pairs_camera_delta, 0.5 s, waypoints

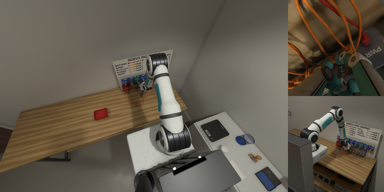R -18 -108 1146, -22 -8 97, -25 -96 -14, 35, tips 0 28 100, 10 -4 146, 16 19 107, -16 18 107, -12 -5 147. Camera 950, 0 -56 -83

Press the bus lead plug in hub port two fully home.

position x=-24 y=+9 z=-8 rotation rx=+0.1 ry=+0.0 rz=+0.0 grip=+1 thumb thumb_x=+0 thumb_y=+0 thumb_z=+0 index index_x=+0 index_y=+0 index_z=+1 middle middle_x=+0 middle_y=+0 middle_z=+0 ring ring_x=+0 ring_y=+1 ring_z=+0 little little_x=+2 little_y=+3 little_z=-1
